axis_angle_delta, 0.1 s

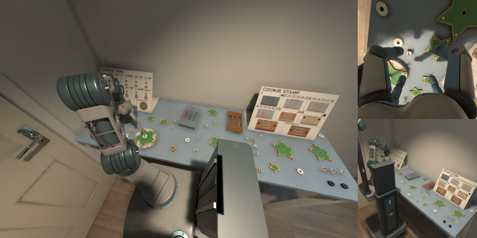R 388 -340 93, 0 0 -100, -33 -94 0, 97, tips 0 -57 158, 61 0 158, 0 59 158, -58 0 158. Base. Head -78 50. Camera -44 88 703, 13 -63 -77, -98 -21 0

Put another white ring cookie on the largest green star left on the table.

position: 4.2 1.2 0.2; rotation: -0.01 0.00 1.00 8.5; gripper: 7.6; thumb: 0.0 1.2 0.0; index: -1.1 0.0 0.0; middle: 0.0 -1.2 0.0; ring: 1.2 0.0 0.0
base: 0.0 0.0 0.0
